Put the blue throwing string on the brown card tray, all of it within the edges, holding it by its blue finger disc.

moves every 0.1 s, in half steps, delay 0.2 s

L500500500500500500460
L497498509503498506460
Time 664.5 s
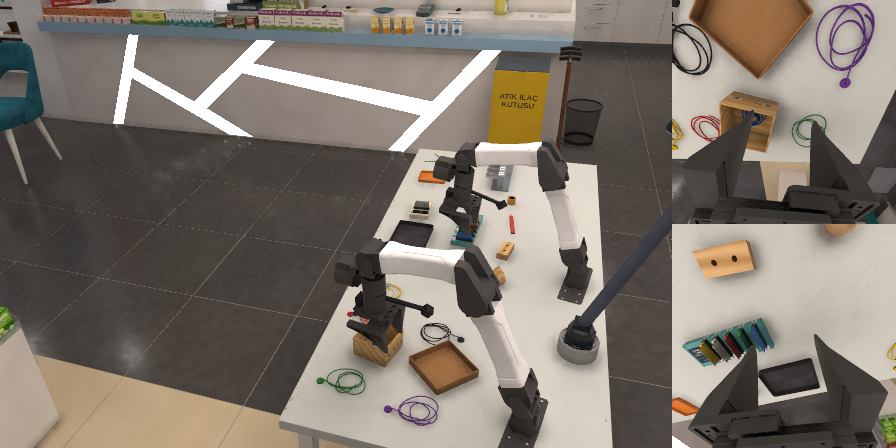C531 R598754656503600498451499413075 L525754528501600501451501413075

L494494521507494512460
L491490533513490521476
L492484544519488526500
L489478553522488529500
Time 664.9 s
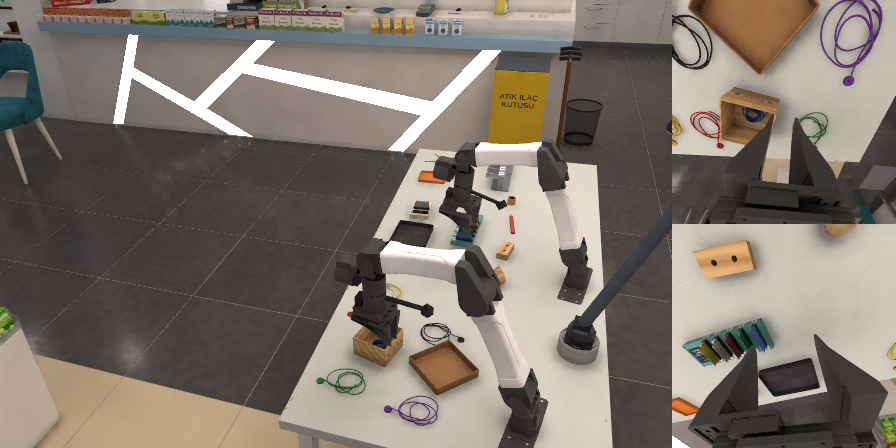C531 R598754656503600498451499413075 L524754531495600504454502411021

L486478561525486529500
L485494566522486521500
L485516566516486512500
L488534551504488501500
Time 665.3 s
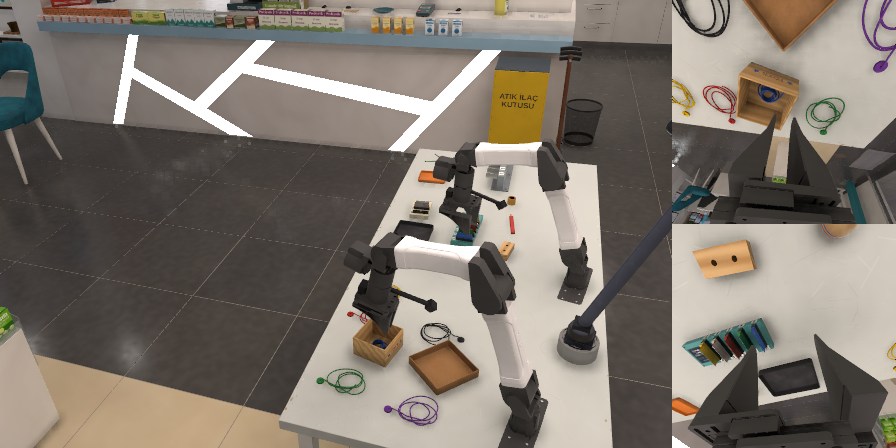C531 R598754656503600498451499413075 L521752542478596517461507408021

L495552528493492488500
L499556510487496482500
L500542503487498485500
L499522501491500492500
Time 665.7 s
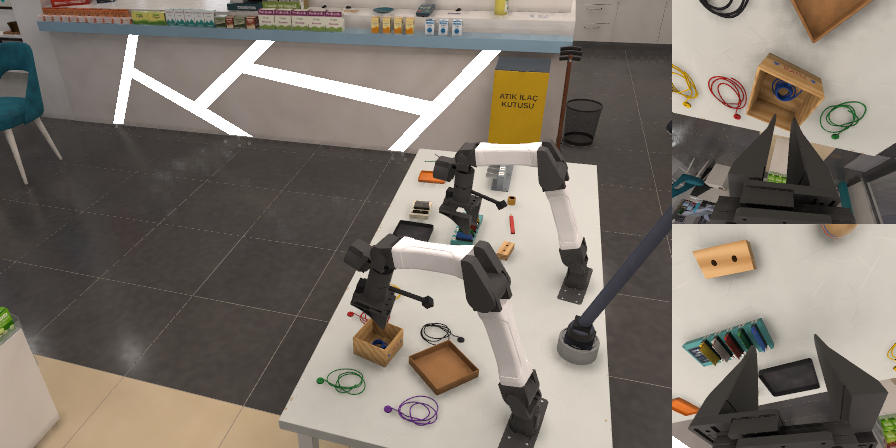C531 R598754656503600498451499413075 L520759548482597515467508406021

L497510503
hold
hold
L501516501493500493500
L503528500488500489500
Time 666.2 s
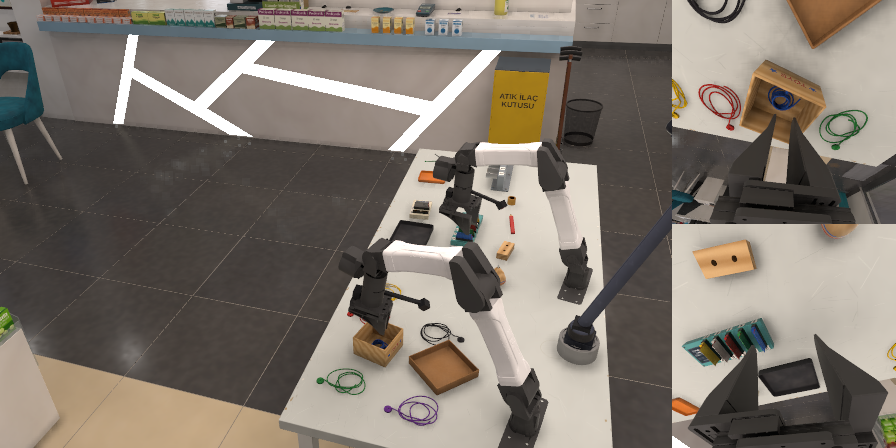C531 R598754656503600498451499413075 L520762548485598512467507406021

L504538501487500488500
L506538500487500485500
L506538500487500485500
L506538500485500486500
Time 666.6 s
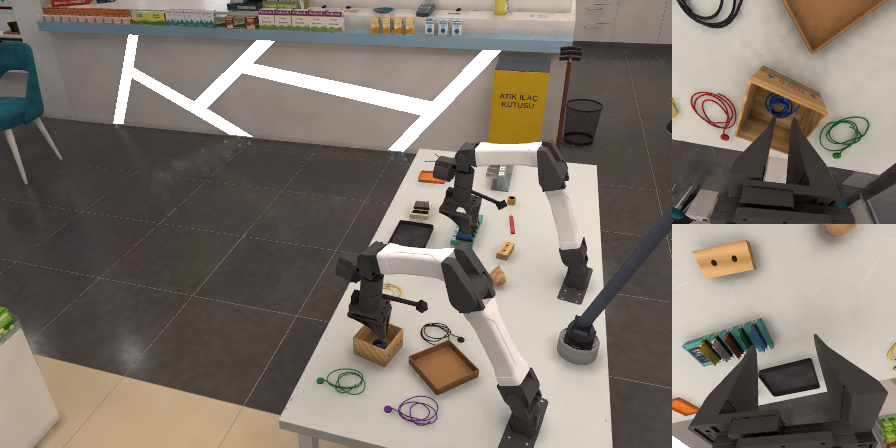C531 R598754656503600498451499413075 L521767548493600506467503406021

L507536498487500488500
L507534498488500489500
L506530497488500489500
L506528497488500489500
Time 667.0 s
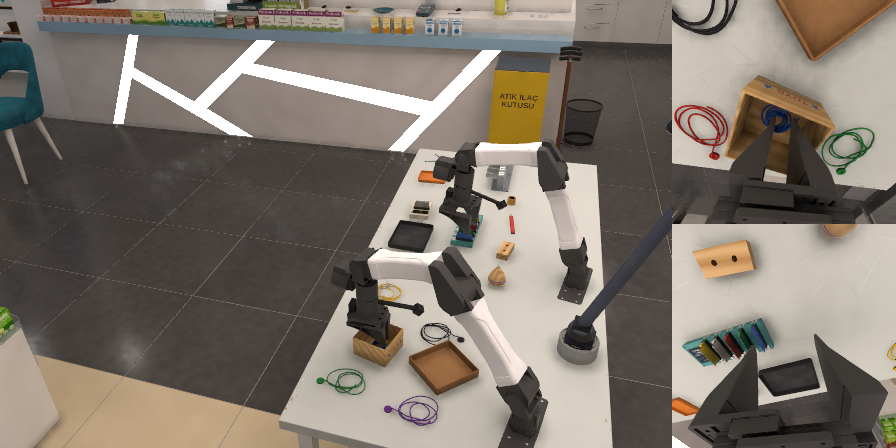C531 R598754656503600498451499413075 L522774548500600499467499406021

L506524497490500490500
L506520497491500492500
L504514498
hold
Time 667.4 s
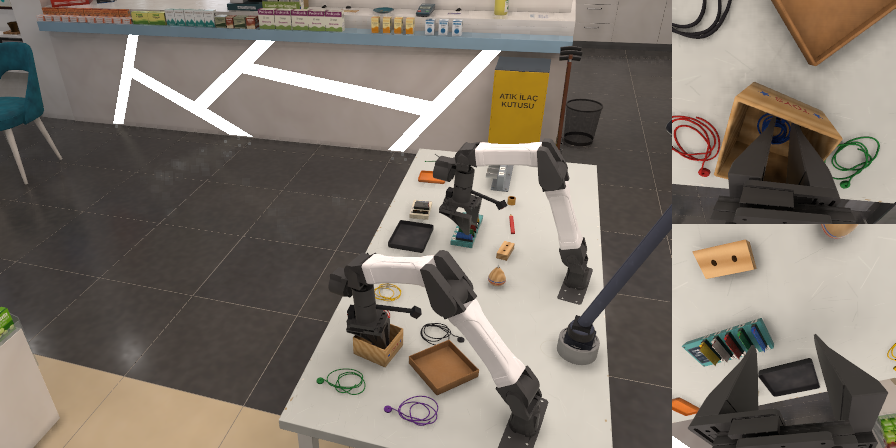C531 R598754656503600498451499413075 L523777547506600495467497406021

hold
hold
L501508499496498499479
hold
L503506500496500499500
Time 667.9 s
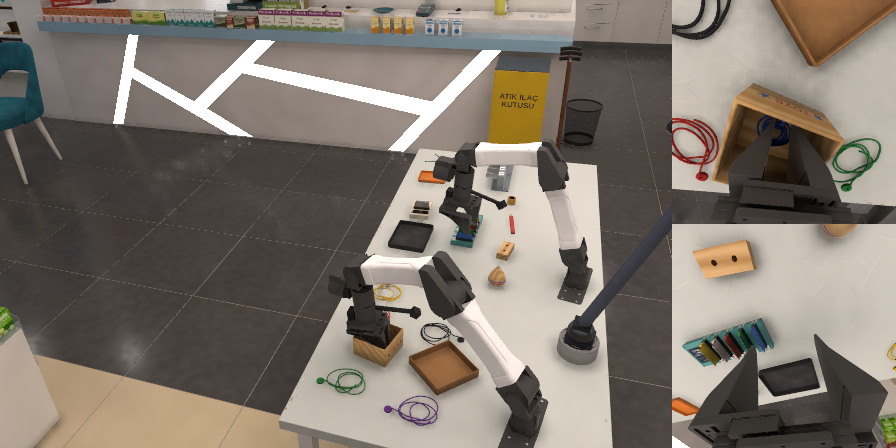C531 R598754656503600498451499413075 L523778547507600494467497406015

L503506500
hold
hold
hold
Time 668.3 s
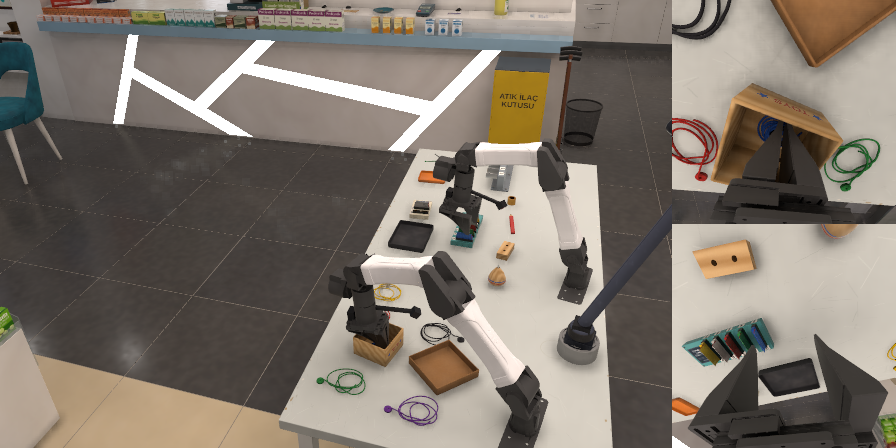C531 R598754656503600498451499413075 L523778547507600494467496406004

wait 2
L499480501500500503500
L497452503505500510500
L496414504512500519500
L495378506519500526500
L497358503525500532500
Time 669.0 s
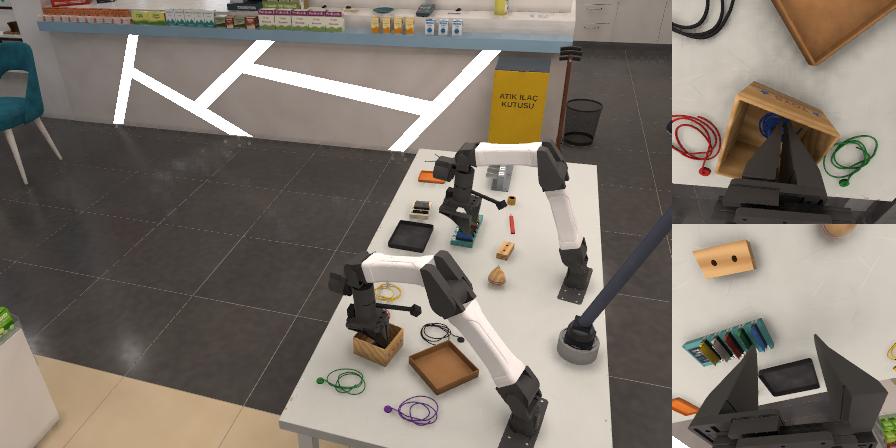C531 R598754656503600498451499413075 L522772548502600497467498406005

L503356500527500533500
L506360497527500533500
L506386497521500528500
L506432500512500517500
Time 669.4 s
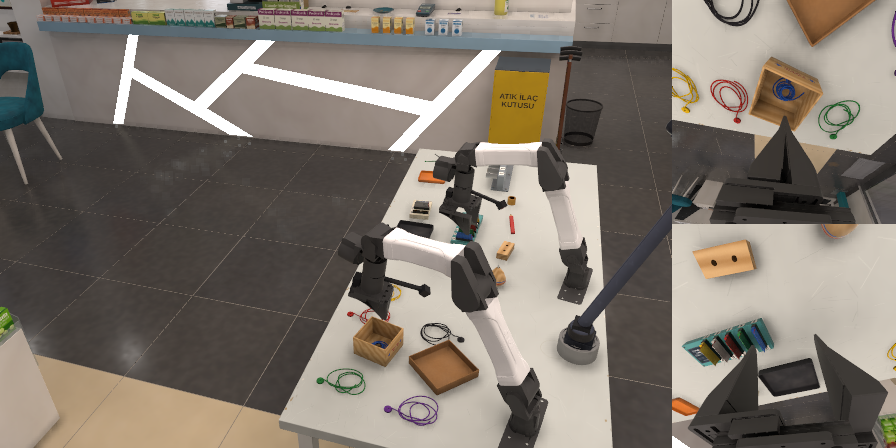C531 R598754656503600498451499413075 L521746549481597514467507406000

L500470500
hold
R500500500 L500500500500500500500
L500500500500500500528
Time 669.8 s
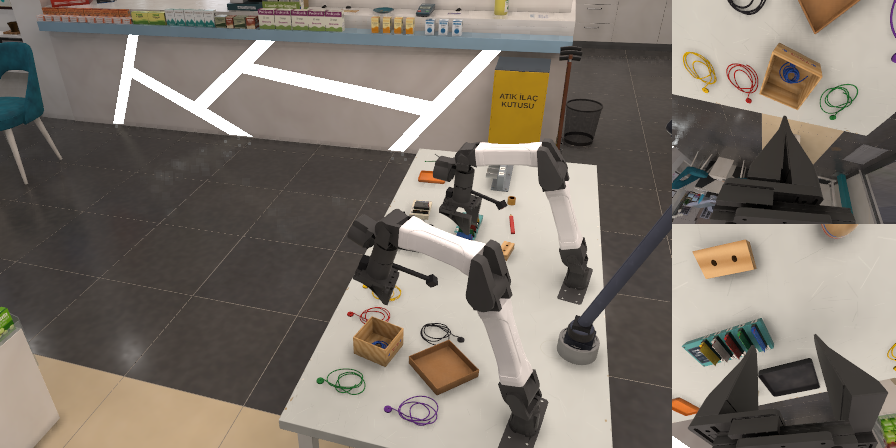C531 R598754656503600498451499413075 L521739548475595518466509406000

L500504500499500504500
L499512501496500513500
L497530503492500520500
L499544504491500524500
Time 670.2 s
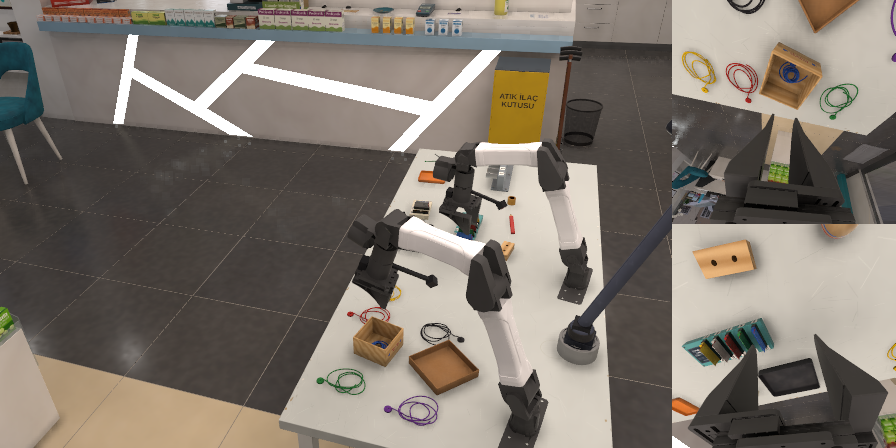C531 R598754656503600498451499413075 L521741548473595517466507406028

L499554504486500517500
L499562501482500505500
L497560503481500494500
L499564501481500485500
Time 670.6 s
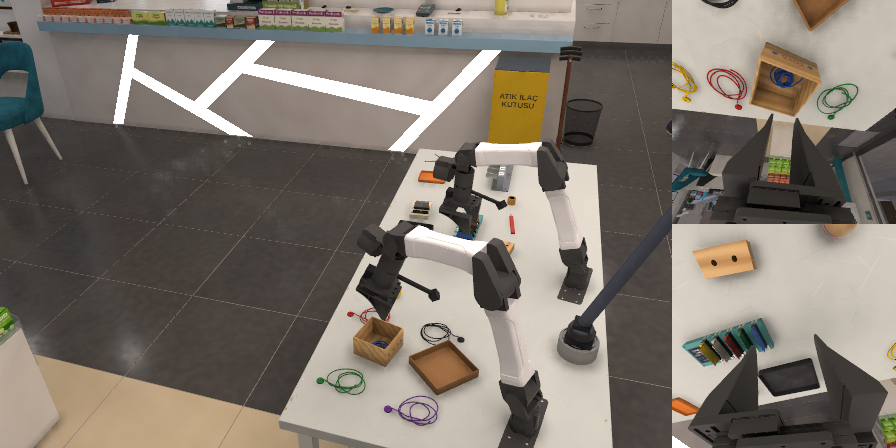C531 R598754656503600498451499413075 L521751549464593508465495406028

L501556501482500484500
L501542501485500486500
L501524501488500492500
L500512500
